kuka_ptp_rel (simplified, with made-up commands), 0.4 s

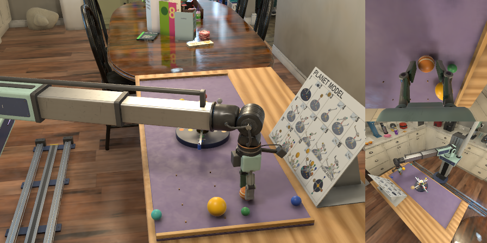R joints 23 91 236 237 0 -91 -23, 910 -362 43, 0 0 -100, 0 -100 0, 47. Torso joints 612. Camera 594 -1371 819, 12 88 -47, 99 -14 -2

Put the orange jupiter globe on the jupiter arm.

PTP_REL {A1 0.00, A2 -0.31, A3 -0.2, A4 -0.2, A5 0.00, A6 0.32, A7 0.00}
GRIP(47.6)
